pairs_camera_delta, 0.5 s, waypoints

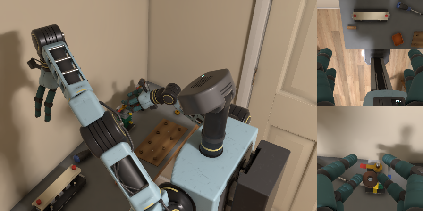R -126 -17 1757, -80 13 59, 43 -57 70, 37, tips 19 -27 131, 19 27 131, -19 20 132, -19 -20 132. L -300 -7 1222, -3 77 64, 51 -54 67, 112, tips 19 66 131, 19 -66 131, -19 -66 131, -19 66 131. Base. Camera 1302, 3 -77 -64

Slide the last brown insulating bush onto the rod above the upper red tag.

R: position x=+5 y=-21 z=+4 rotation rx=+0.1 ry=+1.7 rz=+1.9 grip=-1 thumb thumb_x=+0 thumb_y=+0 thumb_z=+0 index index_x=+0 index_y=+0 index_z=+0 middle middle_x=+0 middle_y=-7 middle_z=-2 ring ring_x=+0 ring_y=+7 ring_z=-2 | L: position x=+0 y=+0 z=+0 | base forward=+0 left=+0 turn_left=+0.0
